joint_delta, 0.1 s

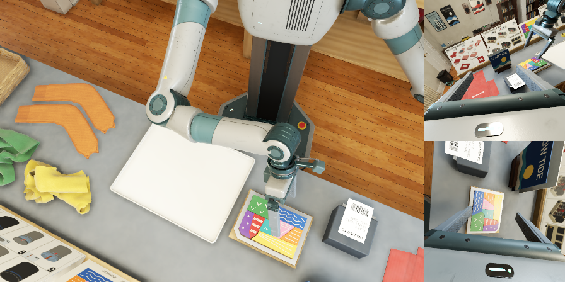R joints 68 5 -68 95 -130 94 -3, 638 125 169, 34 21 -91, 93 -18 31, 128. L joints -1 37 59 135 86 -89 157, 453 483 342, 88 -35 -33, -42 -89 -19, 128. Torso joints 795. Base. Camera 905 39 1115, -40 -16 -90, -27 96 -4

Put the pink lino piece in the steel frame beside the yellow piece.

R484551499643401467564500 L500500499500499500500500 B500500500
